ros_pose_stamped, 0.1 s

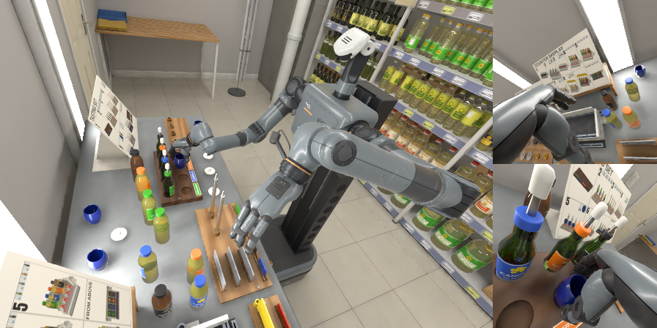R 616 -228 65, 0 0 -100, 63 -78 0, 49, tips 16 13 123, 26 79 125, 6 78 124, -14 42 56. L 558 377 378, 0 0 -100, -91 -42 0, 96, tips 17 13 122, 29 -106 123, 6 -107 125, -18 -107 121. Base. Camera 769 637 815, -39 -66 -64, -91 37 17
right_pose: {position: {x: 0.6160, y: -0.2283, z: 0.0648}, orientation: {x: -0.943, y: -0.334, z: 0.000, w: 0.001}}
right_gripper: {position: 0.0486}
right_thumb: {thumb_x: 0.0164, thumb_y: 0.0134, thumb_z: 0.1235}
right_index: {index_x: 0.0264, index_y: 0.0786, index_z: 0.1245}
right_middle: {middle_x: 0.0056, middle_y: 0.0784, middle_z: 0.1243}
right_ring: {ring_x: -0.0135, ring_y: 0.0424, ring_z: 0.0563}
left_pose: {position: {x: 0.5584, y: 0.3774, z: 0.3778}, orientation: {x: -0.842, y: 0.539, z: -0.001, w: 0.000}}
left_gripper: {position: 0.0960}
left_thumb: {thumb_x: 0.0169, thumb_y: 0.0127, thumb_z: 0.1220}
left_index: {index_x: 0.0291, index_y: -0.1060, index_z: 0.1235}
left_middle: {middle_x: 0.0056, middle_y: -0.1069, middle_z: 0.1246}
left_ring: {ring_x: -0.0180, ring_y: -0.1070, ring_z: 0.1210}
base: {forward: 0.0000, left: 0.0000, turn_left: 0.000}

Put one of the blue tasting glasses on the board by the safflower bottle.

right_pose: {position: {x: 0.6164, y: -0.2275, z: 0.0607}, orientation: {x: -0.942, y: -0.334, z: -0.001, w: 0.001}}
right_gripper: {position: 0.0340}
right_thumb: {thumb_x: 0.0173, thumb_y: 0.0276, thumb_z: 0.1216}
right_index: {index_x: 0.0255, index_y: 0.0703, index_z: 0.1236}
right_middle: {middle_x: 0.0056, middle_y: 0.0709, middle_z: 0.1226}
right_ring: {ring_x: -0.0134, ring_y: 0.0425, ring_z: 0.0562}
left_pose: {position: {x: 0.5584, y: 0.3773, z: 0.3777}, orientation: {x: -0.842, y: 0.539, z: 0.000, w: 0.000}}
base: {forward: -0.0001, left: 0.0000, turn_left: 0.000}
